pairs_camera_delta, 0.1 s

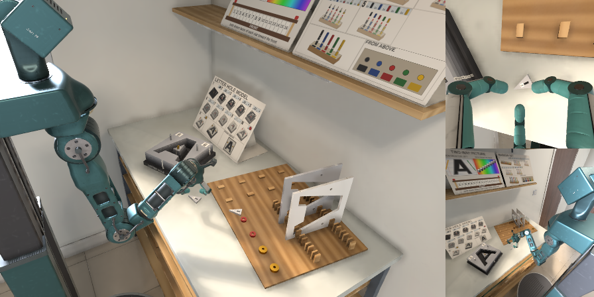R -106 155 1236, 7 57 82, -7 82 -57, 44, tips 0 -30 136, 26 15 137, -26 15 136. Base. Camera 1713, 1 -83 -55

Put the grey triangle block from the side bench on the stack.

position x=+0 y=-1 z=-1 grip=+1 thumb thumb_x=+0 thumb_y=+0 thumb_z=+0 index index_x=+0 index_y=+0 index_z=+0 middle middle_x=+0 middle_y=+0 middle_z=+0 | base forward=+0 left=+0 turn_left=+0.0
